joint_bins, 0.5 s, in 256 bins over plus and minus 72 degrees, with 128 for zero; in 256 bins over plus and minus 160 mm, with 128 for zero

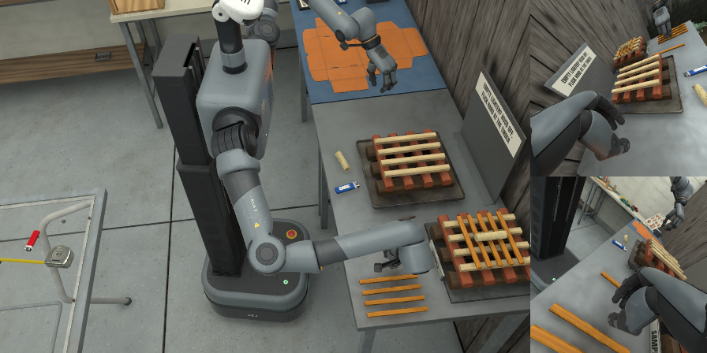R joints 23 62 -21 93 103 -89 -81, 503 -325 874, 1 1 -100, -19 98 1, 17, tips 17 30 123, 25 63 125, 6 63 125, -13 40 66. L joints 67 113 -78 141 92 -32 6, 463 266 1004, 1 0 -100, -77 63 -1, 25, tips 17 -26 124, 25 -67 125, 6 -68 124, -13 -40 67. Torso joints 663. Base. Camera 350 -1026 2100, -15 61 -77, 99 14 -9

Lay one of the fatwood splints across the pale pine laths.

128 129 129 119 129 124 118 43 128 128 128 128 128 128 128 128 128 128 128 128 128 128 128 128 128 128 128 66 128 128 128 128 128 128 128 128 128 128 128 128 128 128 128 128
